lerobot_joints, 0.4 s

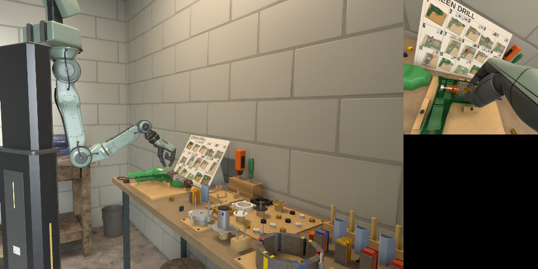R joints 38 1 119 -1 -81 16, 492 -285 121, 15 8 -98, 63 -78 3, 3, tips 20 41 148, 21 72 150, 8 54 76, -14 51 67. Torso joints 755. Base. Camera -816 -1155 431, 89 44 -9, 45 -89 1
{"j1.pos": 37.8, "j2.pos": 1.4, "j3.pos": 119.3, "j4.pos": -0.6, "j5.pos": -80.8, "j6.pos": 16.2, "grip.pos": 2, "thumb_x.pos": 19.7, "thumb_y.pos": 41.4, "thumb_z.pos": 148.2, "index_x.pos": 21.4, "index_y.pos": 72.2, "index_z.pos": 149.7, "middle_x.pos": 8.0, "middle_y.pos": 54.4, "middle_z.pos": 75.7, "ring_x.pos": -14.3, "ring_y.pos": 51.4, "ring_z.pos": 67.0, "t1.pos": 755.4, "forward.pos": 0.0, "left.pos": 0.0, "turn_left.pos": 0.0}

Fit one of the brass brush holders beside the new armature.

{"j1.pos": 42.8, "j2.pos": 4.5, "j3.pos": 115.2, "j4.pos": 14.0, "j5.pos": -81.9, "j6.pos": -3.3, "grip.pos": 0, "thumb_x.pos": 20.8, "thumb_y.pos": 51.8, "thumb_z.pos": 145.3, "index_x.pos": 23.3, "index_y.pos": 62.0, "index_z.pos": 146.8, "middle_x.pos": 7.9, "middle_y.pos": 53.6, "middle_z.pos": 76.3, "ring_x.pos": -14.3, "ring_y.pos": 51.4, "ring_z.pos": 66.9, "t1.pos": 755.4, "forward.pos": 0.0, "left.pos": 0.0, "turn_left.pos": 0.0}
